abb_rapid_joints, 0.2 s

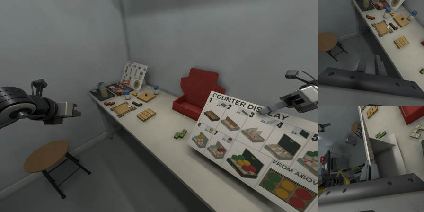R joints 14 75 11 81 -62 100 -27, 394 -443 1114, 23 69 -68, 55 -67 -50, 3. L joints 60 68 -54 118 -129 71 49, 522 301 1076, 70 1 -71, 1 -100 0, 22. Torso joints 467. Base. Camera 128 -11 1358, 82 -10 -56, -13 -99 0
T_ROB_R: MoveAbsJ [14.1,75.3,10.9,81.0,-61.7,100.5,-26.7], vmax, fine, tool0;
T_ROB_R: g_MoveTo 2.7;
T_ROB_L: MoveAbsJ [60.2,67.6,-54.3,118.4,-129.0,71.3,49.0], vmax, fine, tool0;
T_ROB_L: g_MoveTo 21.9;
Set_torso [466.7];
Set_base [0.0,0.0,0.0];

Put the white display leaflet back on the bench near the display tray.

T_ROB_R: MoveAbsJ [9.3,73.4,14.0,81.4,-63.2,99.8,-28.5], vmax, fine, tool0;
T_ROB_R: g_MoveTo 0.0;
